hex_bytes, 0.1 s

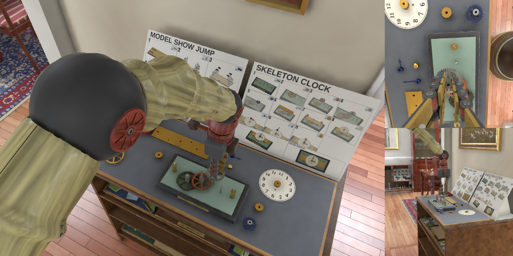R 80 763 472, 0 100 1, -46 1 -89, 11. Base. Camera 895, 1 77 64, 100 -1 0

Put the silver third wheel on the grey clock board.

84D79A7D1809808800F1A800800800
